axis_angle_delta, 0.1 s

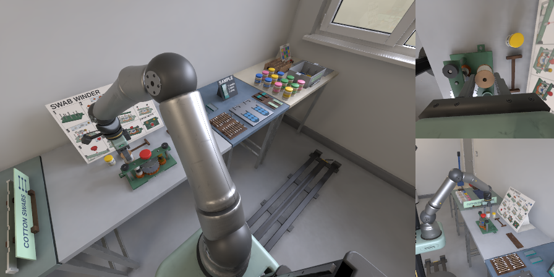R 556 92 105, 0 0 -100, 100 0 0, 43. Base. Camera -6 99 675, 53 -43 -73, -64 -77 0

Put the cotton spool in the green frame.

position: 0.0 0.0 -1.0; gripper: 4.1
